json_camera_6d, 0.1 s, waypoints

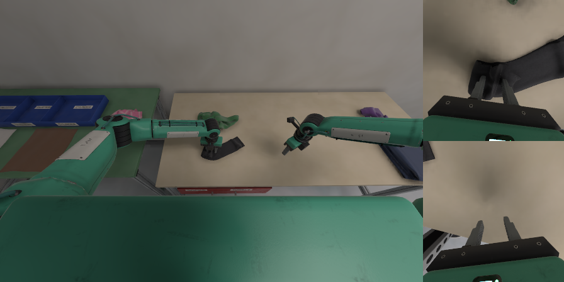R 402 49 736, 1 54 84, 87 -42 26, 47. L 0 53 823, 0 54 84, 99 14 -9, 37. Base. Head 0 57. Camera 1548, 0 -54 -84
{"right": {"position": [0.402, 0.049, 0.736], "rotation": [-0.496, -0.729, 0.473, 0.868, -0.420, 0.264], "gripper": 0.047}, "left": {"position": [0.000, 0.053, 0.823], "rotation": [0.170, -0.831, 0.530, 0.986, 0.141, -0.094], "gripper": 0.037}, "base": [0.000, 0.000, 0.000], "head": [0.001, 1.000]}

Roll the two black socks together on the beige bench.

{"right": {"position": [0.402, 0.048, 0.736], "rotation": [-0.491, -0.734, 0.469, 0.871, -0.416, 0.262], "gripper": 0.047}, "left": {"position": [0.000, 0.053, 0.823], "rotation": [0.175, -0.829, 0.531, 0.985, 0.144, -0.100], "gripper": 0.031}, "base": [0.000, 0.000, 0.000], "head": [0.003, 0.999]}
